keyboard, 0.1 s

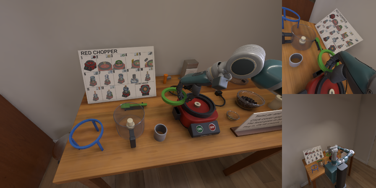R 182 322 332, -1 100 1, -72 -1 70, 7, tips 15 35 124, 24 56 125, 6 59 125, -10 43 56, -22 42 51. Base. Camera 485, 0 67 74, 100 0 0

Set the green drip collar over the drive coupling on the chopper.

> d24 f1 x7
